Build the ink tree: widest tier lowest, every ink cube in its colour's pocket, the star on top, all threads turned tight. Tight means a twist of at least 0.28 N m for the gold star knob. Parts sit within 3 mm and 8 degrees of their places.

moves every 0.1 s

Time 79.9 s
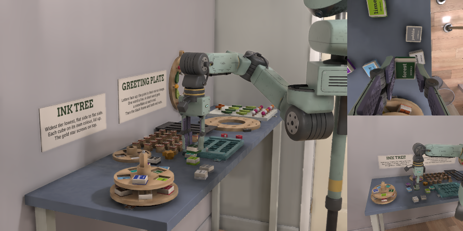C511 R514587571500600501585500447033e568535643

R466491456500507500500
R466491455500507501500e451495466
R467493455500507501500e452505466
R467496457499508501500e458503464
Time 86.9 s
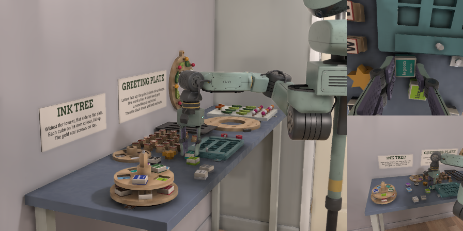C511 R514605618500600500593500464033e597553654

R498476495500499500500
R493473487500496500500
R487474476500492499500
R481477465500488499500
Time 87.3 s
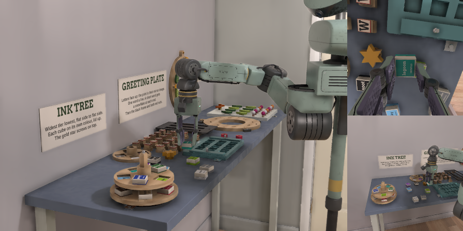C511 R511594611500600500596500472033e592547653

R478480458500486500500
R477483455500485500500
R476485454499485500500
R475487453499485500500
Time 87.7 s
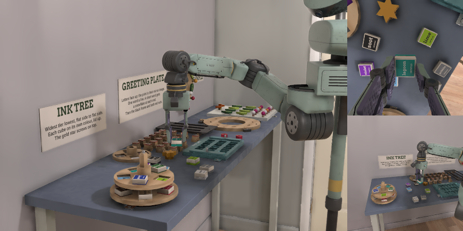C511 R501587592501600500600499493033e573542647

R475488453499485501500
R476489454500485501500
R476490453500485501500
R476492454500485500500
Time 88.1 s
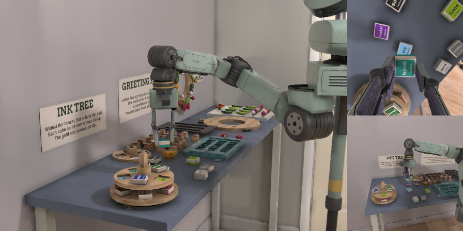C511 R491582573500600501599499515033e555539637

R476493454499485500500
R475494453499485501500
R475496452500485501500
R475498453500485501500
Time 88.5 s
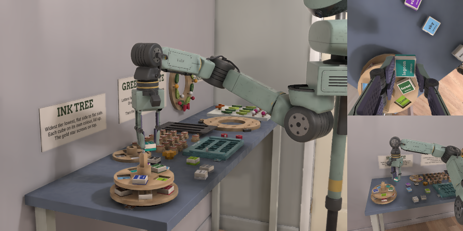C511 R480580553501600500593499537033e538538623

R477503458500487501500
R481508464499489501500
R487513476499493501500
R494515488
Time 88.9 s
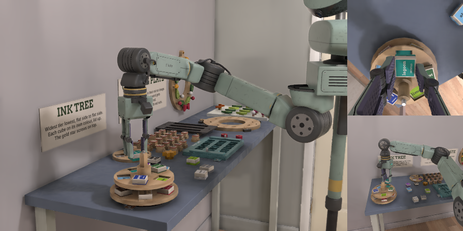C511 R473584539500600500587500549033e528539610

R498512497
R500505501500500500500
R500501501
hold
hold
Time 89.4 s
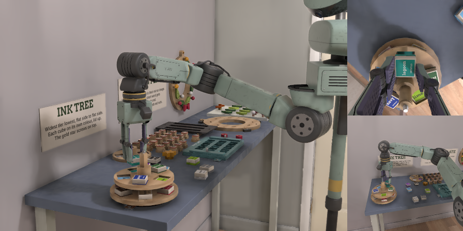C511 R473586539500600500587500549033e527541610

R500506500
R501512500
R501513500
R500510500
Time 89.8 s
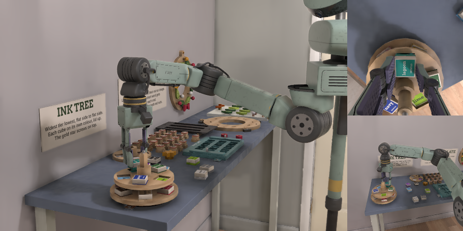C511 R473590539500600500587500549033e527543611

R500508500
R500507500
hold
R500501500
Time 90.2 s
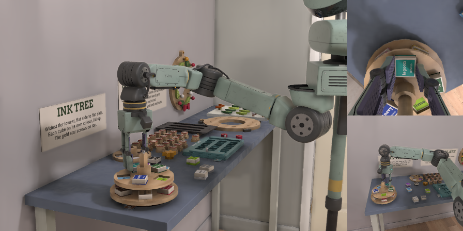C511 R473592539500600500587500549033e527544611

hold
hold
R500500500500499500510
R500500500500499500508
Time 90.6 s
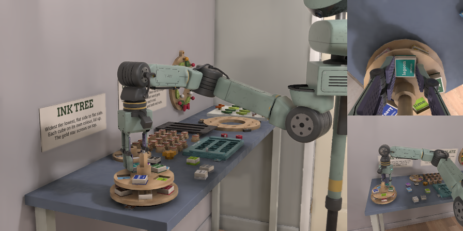C511 R473592539500600500587500549034e527544611

hold
hold
R500499500
R501491501
